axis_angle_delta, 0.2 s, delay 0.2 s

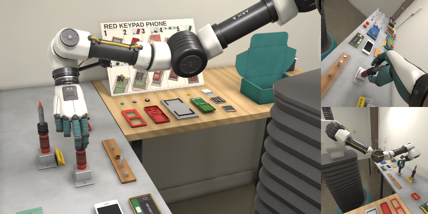R 540 -382 120, 0 0 -100, 27 96 0, 30, tips 15 24 124, 24 69 126, 6 70 125, -10 40 66, -21 39 59. Base. Camera 830 370 583, -53 -74 -42, -82 57 3

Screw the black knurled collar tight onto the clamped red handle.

position: 0.0 0.0 0.0; rotation: -0.12 0.02 -0.99 0.2; gripper: 2.0; thumb: 0.0 0.5 0.0; index: 0.0 -0.6 0.0; middle: 0.0 -0.5 0.0; ring: 0.0 0.0 0.0; little: 0.0 0.0 0.0
base: 0.0 0.0 0.0
